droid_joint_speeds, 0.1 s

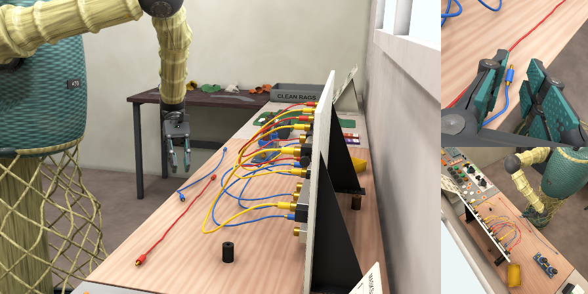R joints 108 -8 53 117 86 93 -3, 516 71 104, 40 -59 -70, -83 -56 0, 26. Torso joints 711. Camera 1090 -1113 527, -34 90 -27, 94 35 0

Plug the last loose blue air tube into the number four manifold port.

[-0.05, -0.04, -0.04, -0.02, -0.03, -0.02, 0.04, 0.77, 0.006]
